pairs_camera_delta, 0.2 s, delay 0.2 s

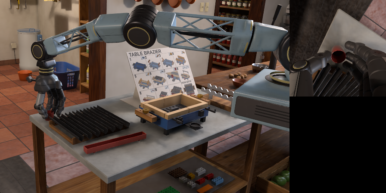R -421 67 1434, -4 93 36, 39 -31 87, 33, tips 0 -28 175, 30 26 178, 0 29 178, -30 25 177. Base. Camera 599, 5 -94 -33

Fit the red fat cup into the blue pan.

position x=+9 y=-42 z=-16 rotation rx=-0.1 ry=+2.1 rz=+0.8 grip=-15 thumb thumb_x=+0 thumb_y=+3 thumb_z=+0 index index_x=+0 index_y=-2 index_z=-1 middle middle_x=+0 middle_y=-4 middle_z=-1 ring ring_x=+0 ring_y=-1 ring_z=+0
